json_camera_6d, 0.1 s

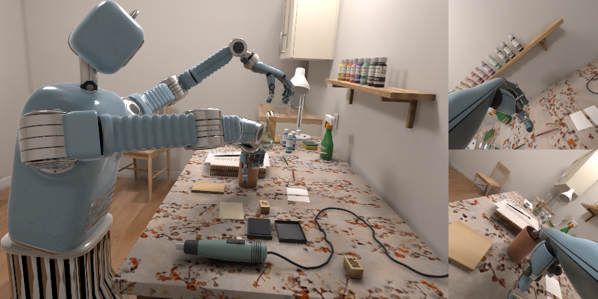R 83 90 1234, -5 98 20, 18 -19 96, 108, tips 16 23 126, 25 163 125, 6 182 124, -9 59 62, -21 57 57. L 203 -192 1297, -4 97 26, -99 -1 -10, 46, tips 16 -58 128, 25 -121 127, 7 -120 127, -11 -121 122, -27 -124 106. Camera 460, 4 -97 -25
{"right": {"position": [0.083, 0.090, 1.234], "rotation": [-0.982, -0.083, 0.170, 0.183, -0.192, 0.964], "gripper": 0.108, "thumb": [0.016, 0.023, 0.126], "index": [0.025, 0.163, 0.125], "middle": [0.006, 0.182, 0.124], "ring": [-0.009, 0.059, 0.062], "little": [-0.021, 0.057, 0.057]}, "left": {"position": [0.203, -0.192, 1.297], "rotation": [0.096, 0.260, -0.961, -0.995, -0.014, -0.103], "gripper": 0.046, "thumb": [0.016, -0.058, 0.128], "index": [0.025, -0.121, 0.127], "middle": [0.007, -0.120, 0.127], "ring": [-0.011, -0.121, 0.122], "little": [-0.027, -0.124, 0.106]}}

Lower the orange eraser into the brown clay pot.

{"right": {"position": [0.083, 0.094, 1.237], "rotation": [-0.982, -0.082, 0.170, 0.183, -0.195, 0.964], "gripper": 0.108, "thumb": [0.016, 0.023, 0.126], "index": [0.024, 0.165, 0.123], "middle": [0.006, 0.181, 0.124], "ring": [-0.010, 0.058, 0.063], "little": [-0.019, 0.058, 0.057]}, "left": {"position": [0.203, -0.192, 1.297], "rotation": [0.095, 0.259, -0.961, -0.995, -0.014, -0.103], "gripper": 0.047, "thumb": [0.016, -0.058, 0.127], "index": [0.025, -0.121, 0.127], "middle": [0.007, -0.121, 0.127], "ring": [-0.011, -0.121, 0.123], "little": [-0.027, -0.123, 0.106]}}
